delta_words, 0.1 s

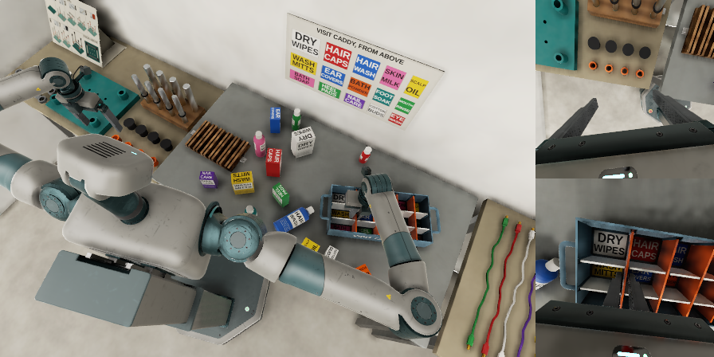R 293 1043 343, 0 100 0, 99 0 -14, 16. L -654 886 657, 0 100 0, 97 0 -24, 128. Base. Camera 1890, -3 90 43, 100 3 0

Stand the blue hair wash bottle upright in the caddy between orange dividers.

R right 1 up 17 L right 0 tipaway 0 B500500500
